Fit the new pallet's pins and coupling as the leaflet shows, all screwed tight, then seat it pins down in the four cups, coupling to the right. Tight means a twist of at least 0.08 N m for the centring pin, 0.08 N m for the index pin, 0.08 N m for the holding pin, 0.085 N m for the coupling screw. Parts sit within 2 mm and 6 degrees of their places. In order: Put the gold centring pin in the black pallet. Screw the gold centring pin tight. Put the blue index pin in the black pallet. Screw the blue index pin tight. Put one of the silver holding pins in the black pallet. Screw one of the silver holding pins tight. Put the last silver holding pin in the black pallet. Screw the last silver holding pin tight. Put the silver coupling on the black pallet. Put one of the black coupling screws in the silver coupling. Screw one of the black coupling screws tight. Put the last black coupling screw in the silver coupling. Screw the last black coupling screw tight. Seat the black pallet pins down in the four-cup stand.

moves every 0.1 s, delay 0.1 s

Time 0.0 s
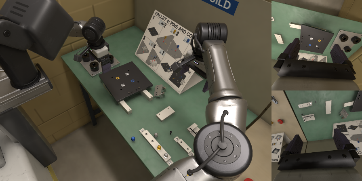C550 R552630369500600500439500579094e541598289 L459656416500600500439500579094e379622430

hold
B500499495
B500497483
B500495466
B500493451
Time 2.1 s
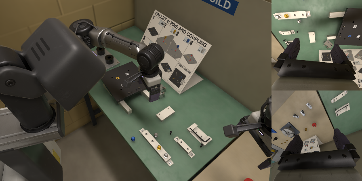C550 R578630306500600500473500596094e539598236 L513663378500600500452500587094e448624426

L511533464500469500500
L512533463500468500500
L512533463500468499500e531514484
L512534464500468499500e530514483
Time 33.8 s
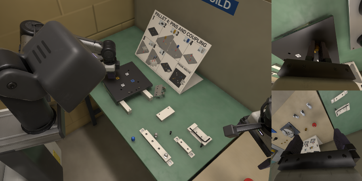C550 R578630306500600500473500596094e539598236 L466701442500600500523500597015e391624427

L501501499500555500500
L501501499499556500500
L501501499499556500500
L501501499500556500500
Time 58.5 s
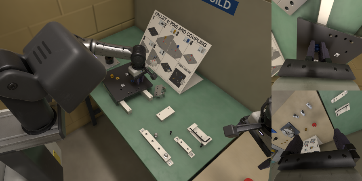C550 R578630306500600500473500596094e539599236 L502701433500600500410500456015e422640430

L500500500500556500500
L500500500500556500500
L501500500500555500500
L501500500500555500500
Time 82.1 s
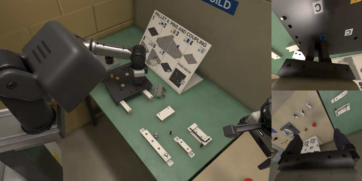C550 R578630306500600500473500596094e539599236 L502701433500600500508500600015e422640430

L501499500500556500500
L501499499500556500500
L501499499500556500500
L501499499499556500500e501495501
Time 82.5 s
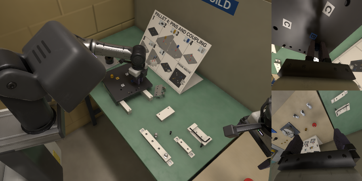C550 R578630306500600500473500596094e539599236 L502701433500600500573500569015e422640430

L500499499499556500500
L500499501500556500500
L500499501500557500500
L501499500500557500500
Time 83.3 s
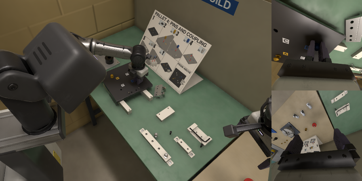C550 R578630306500600500473500596094e539599236 L502701433500600500567500426015e422639430

hold
hold
L500500499500501500510
L500500499500501500508
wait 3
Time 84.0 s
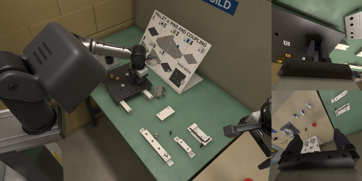C550 R578630306500600500473500596094e539599236 L502701433500600500564500423021e422639430

hold
L500497501500499500508
L500485499500494500500
L502476494500487500500
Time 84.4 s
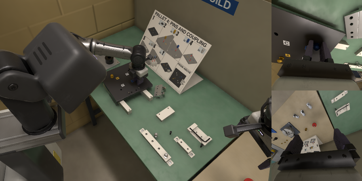C550 R578630306500600500473500596094e539599236 L502700433500600500565500424023e422639430

L506481478500476500500
L510492461500466500500
L512498451500462500500e516504498
L512500449500461500500e520505497
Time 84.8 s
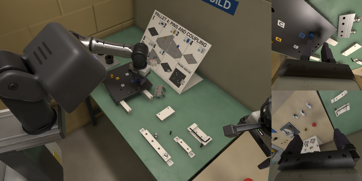C550 R578630306500600500473500596094e539599236 L505693424500600500586500449031e424639430

L513500449500461500500
L513500449500461500500
L513500448499461500500
L512500449499461500500
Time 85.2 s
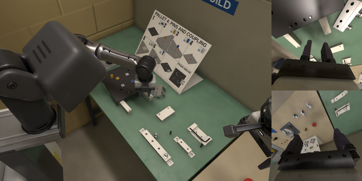C550 R578631306500600500473500596094e539599236 L510693401500600501600500505031e433642428

L512500449500461500500
L512501448500460500500
L513502448500459500500
L512504451499459500500e535514481
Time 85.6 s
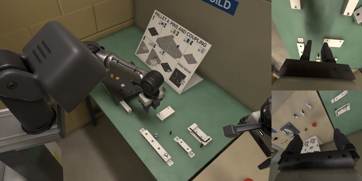C550 R578630306500600500473500596094e539599236 L517693376500600501576499566031e452651421

L510509458499462500500
L508514467500467500500
L506519476500473500500
L504519484500479500500
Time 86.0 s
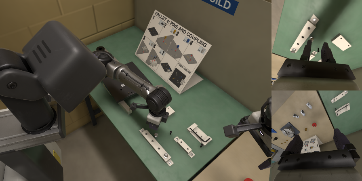C550 R578630306500600500473500596094e539599236 L521698359500600500532500595031e462657414

L501512493500489500500
L500504498
hold
L500500500499500500500
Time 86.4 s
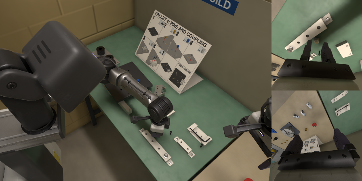C550 R578630306500600500473500596094e539599236 L522702357500600500518500598031e463660413

hold
hold
hold
L501509500
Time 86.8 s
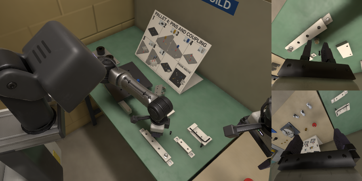C550 R578630306500600500473500596094e539599236 L522702356500600500518501598031e463660413

L501518500
L500521500
L500518500
L500511500
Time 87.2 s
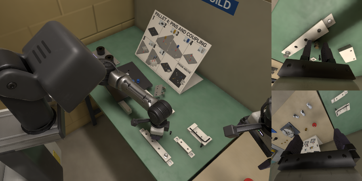C550 R578630306500600500473500596094e539599236 L522710357500600499518501598031e462663412

hold
L501505500501500500469
hold
hold
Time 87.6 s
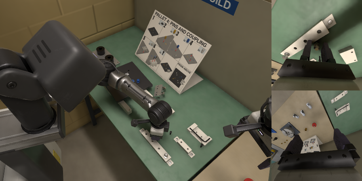C550 R578631306500600500473500596094e539599236 L522710357499600499518501598031e462663412

hold
hold
hold
hold
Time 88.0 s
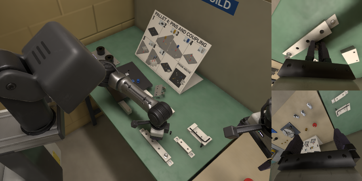C550 R579630306500600500473500596094e539599236 L523710356499600499518501598014e462663411

hold
hold
hold
L498493501501497499500
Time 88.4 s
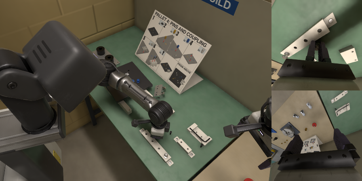C550 R579630306500600500473500596094e539599236 L523710356499600499518501598014e462663411

L498480501501492499500
L499463502500480500500
L498456504500467500500e502484506
L491465515500459500500
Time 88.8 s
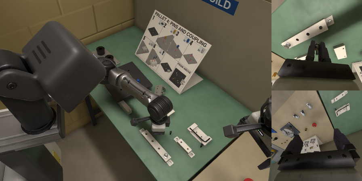C550 R578630306500600500473500596094e539599236 L522699357500600500496500600014e462661412

L481479528499457500500
L474491538499457501500
L472497542500458501500
L472500543500459500500
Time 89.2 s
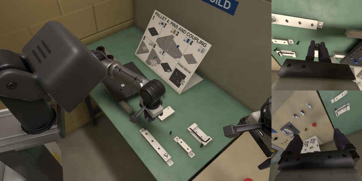C550 R578630306500600500473500596094e539599236 L512691372500600500431500572015e448655422

L472500543500460500500
L471500543500460500500
L471500543501460501500
L471500543501459501500
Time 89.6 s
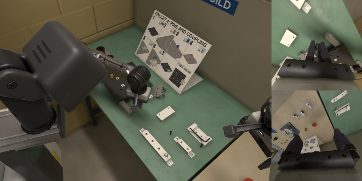C550 R578630306500600500473500596094e539599236 L501691388500600500404500527015e432649427

L472500543500459500500
L472501542500458500500
L473502541500459500500
L477505535500464500500
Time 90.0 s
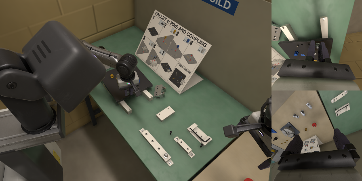C550 R578630306500600500473500596094e539599236 L488691406500600500406500465015e412638430

L482507527501470500500
L486510520501477500500
L490512515500483500500
L494508509500491500500
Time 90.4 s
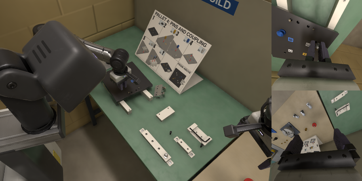C550 R578630306500600500473500596094e539599236 L480695417500600500428500430015e402630430

L498503503
hold
hold
hold
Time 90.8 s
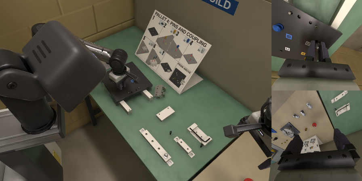C550 R579630306500600500473500596094e539599236 L479696419500600500432500427014e401629429

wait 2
L499503500
L499506501
L499507501
L500506500
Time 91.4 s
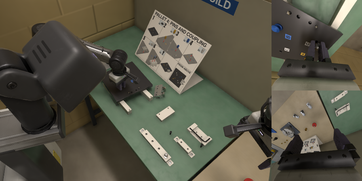C550 R578630306500600500473500596094e539599236 L479698419500600500432500427014e401629429

L500505500
L500505500
hold
hold
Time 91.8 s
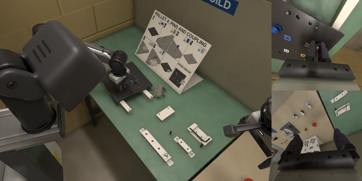C550 R578630306500600500473500596094e539598236 L479699419500600500432500427014e402629429

L499505500500516500500
L499505500500533500500
L499505500500539500500
L498505500500535500500
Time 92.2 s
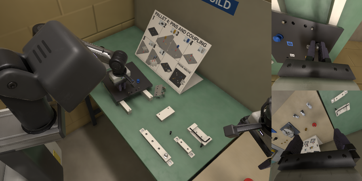C550 R579630306500600500473500596094e539599236 L480699419500600500413500451014e401629429

L498505499500507500500
L498505499500483501500
L499505499500496501500
L499505499500517501500
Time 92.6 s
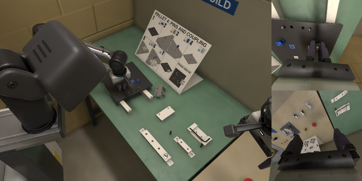C550 R579630307500600500473500596094e539599236 L480699419501600500410501457014e401629429

L498505500500504500500
L497505500500477500500
L497504500500463501500
L497505498500463501500
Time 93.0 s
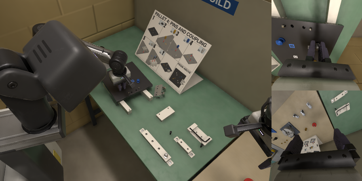C550 R579630307500600500473500596094e539599236 L480699420501600500418501443014e401629429

L497505497500476501500
L497505497499491501500
hold
hold
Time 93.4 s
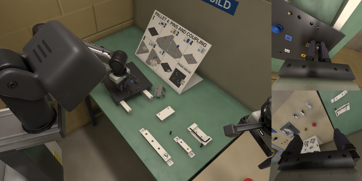C550 R579630307500600500473500596094e539599236 L480699420501600501432501427014e401629429

L498501498500500500500
L499497498502500498500
L500497499507500494500
L501498500511500490500
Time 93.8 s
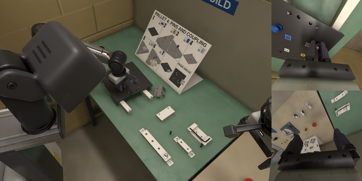C550 R578631306500600500473500596094e539599236 L479698419505600505432507427014e400628429

L501499499512500488500
L501499498512500488500
L501499499507500493500
hold
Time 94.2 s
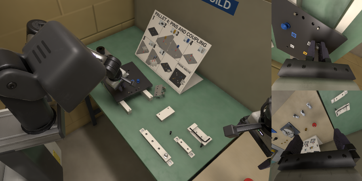C550 R578630306500600500473500596094e539599236 L480698419519596521435528430014e397624429

hold
L500500500
hold
hold
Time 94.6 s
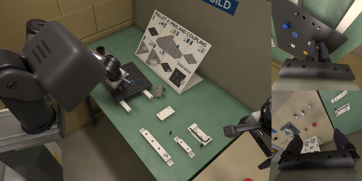C550 R578630306500600500473500596094e539599236 L480697419519596521435528430014e397624429

hold
L500502500
L500503501
L501504501
L501504500
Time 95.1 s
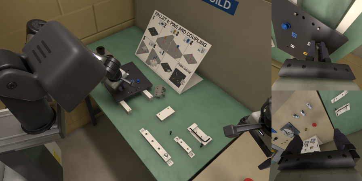C550 R578630306500600500473500596094e539599236 L480698419519596521435528430014e397625429

L500504500
L500504499500500499500
hold
L500502499500500500500
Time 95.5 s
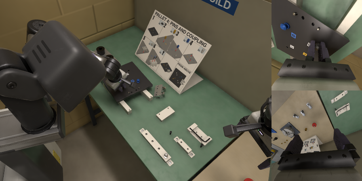C550 R578630306500600500473500596094e539599236 L480699419520596521435529430015e397625429

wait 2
L500502499500500500513
L500501499499500501500
L500502499494500506500
L499503499489500511500
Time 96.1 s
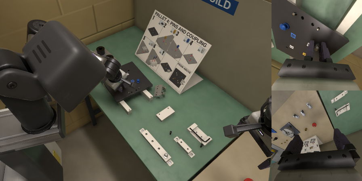C550 R578631306500600500473500596094e539599236 L480700419518596520434527429023e398625429

L499502500486500513500
L499502500487500512500
L499502500492500508500
hold
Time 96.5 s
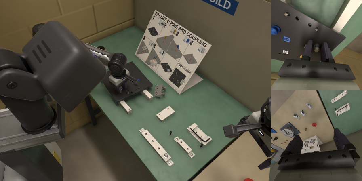C550 R578630306500600500473500596094e539599236 L480701419501600501432502427028e401630429

L500500500
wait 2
L500500500500500500472
hold
L500500501
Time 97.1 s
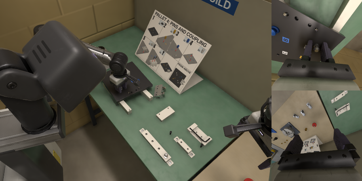C550 R578630306500600500473500596094e539599236 L479701419500600500432500427028e402631429

hold
hold
hold
hold
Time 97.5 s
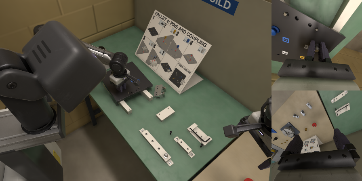C550 R578630306500600500473500596094e539599236 L480701419500600500432500427015e402631429

L500501500
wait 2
L500501500500523500500
L500501500500547500500
L500501500500556500500
L500501500500556500500
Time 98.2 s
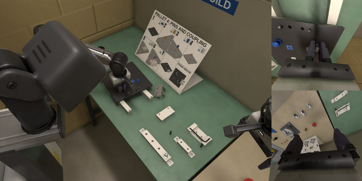C550 R578630306500600500473500596094e539599236 L480701419500600500407500463015e402631429

L500501500500556500500
L500501500500555500500
L500501500499555500500
L500501500499556500500
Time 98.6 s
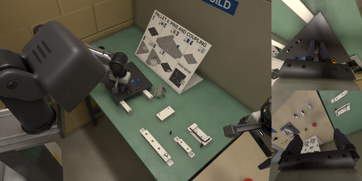C550 R578630306500600500473500596094e539599236 L480701419500600500410500543015e402631429

L500501500500556500500
L500501500500556500500
L500501500500555500500
L500501500500556500500
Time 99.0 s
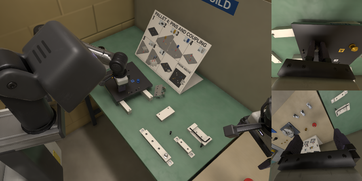C550 R578630306500600500473500596094e539599236 L479701419500600500472500596015e402631429

L500501500500556500500
L500501500500556500500
L500501500500555500500
L500501500500555500500
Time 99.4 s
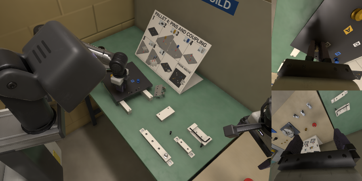C550 R578630306500600500473500596094e539599236 L480701419500600500553500585015e402631429

L500501500500556500500
L500501500500556500500
L500501500500555500500
L500501500500556500500
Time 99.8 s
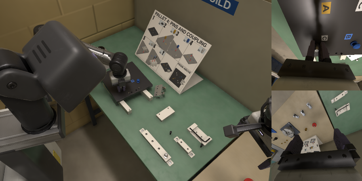C550 R578630306500600500473500596094e539599236 L480701419500600500600500508015e402631429

L500501500500556500500
L500501500500556500500
L500501500500556500500
L500501500500555500500
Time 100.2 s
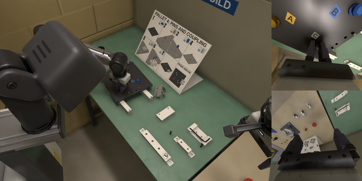C550 R578630306500600500473500596094e539599236 L480701419500600500573500431015e402631429

L500501500500555500500
L500501500500552500500
L500501500500533500500
L500501500500512500500
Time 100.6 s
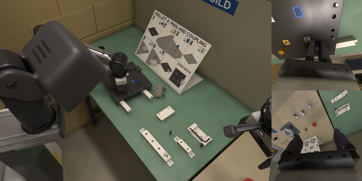C550 R578630306500600500473500596094e539599236 L480701419500600500512500401015e402631429

hold
hold
L500501500500499500510
L500501500500499500508
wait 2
